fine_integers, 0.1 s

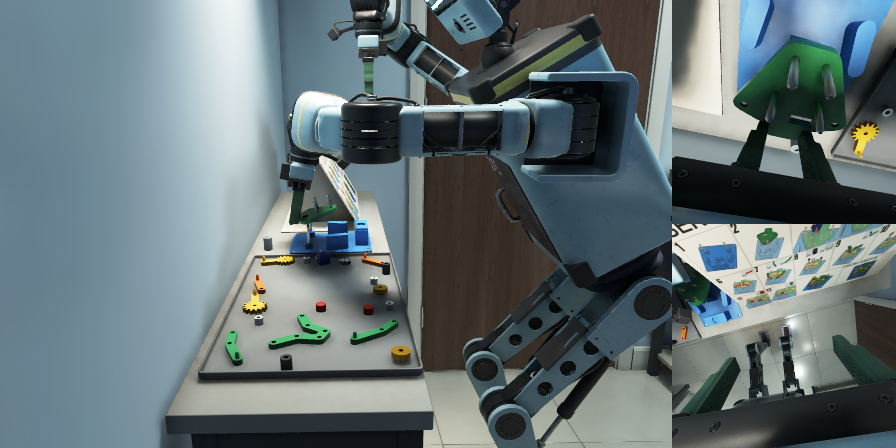R 397 -170 1145, 0 0 -100, 0 -100 0, 110. L 562 52 887, 20 0 -98, -5 100 -1, 35. Base. Camera 406 1185 1181, 6 -96 -27, -100 -5 -3
39721,-16958,114545,-31414,-1,-3,11000,56170,5194,88729,-675,29376,-39,3507,0,0,0

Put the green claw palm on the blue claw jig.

39756,-16954,114535,-31415,-5,1,11000,56304,5190,88629,-536,29315,38,0,5,-13,-5
